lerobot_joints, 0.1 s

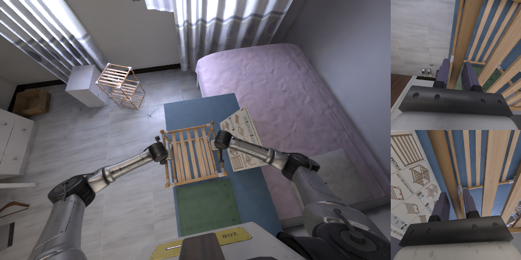R joints 24 36 -63 102 38 -82 -124, 378 -178 271, 0 0 -100, 0 100 0, 30. L joints 39 35 -84 101 44 -76 69, 372 143 271, -1 0 -100, 0 -100 0, 29. Torso joints 721. Base. Camera 215 -10 1064, 36 -6 -93, -17 -98 0
{"right_j1.pos": 24.5, "right_j2.pos": 36.1, "right_j3.pos": -63.2, "right_j4.pos": 101.5, "right_j5.pos": 38.3, "right_j6.pos": -82.0, "right_j7.pos": -123.6, "right_grip.pos": 32, "left_j1.pos": 38.5, "left_j2.pos": 35.2, "left_j3.pos": -83.6, "left_j4.pos": 100.9, "left_j5.pos": 44.0, "left_j6.pos": -75.6, "left_j7.pos": 69.4, "left_grip.pos": 30, "t1.pos": 720.6, "forward.pos": 0.0, "left.pos": 0.0, "turn_left.pos": 0.0}

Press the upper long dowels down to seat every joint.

{"right_j1.pos": 24.4, "right_j2.pos": 36.1, "right_j3.pos": -63.2, "right_j4.pos": 101.5, "right_j5.pos": 38.3, "right_j6.pos": -82.0, "right_j7.pos": -123.5, "right_grip.pos": 32, "left_j1.pos": 38.6, "left_j2.pos": 35.2, "left_j3.pos": -83.7, "left_j4.pos": 100.9, "left_j5.pos": 44.0, "left_j6.pos": -75.6, "left_j7.pos": 69.3, "left_grip.pos": 32, "t1.pos": 720.6, "forward.pos": 0.0, "left.pos": 0.0, "turn_left.pos": 0.0}
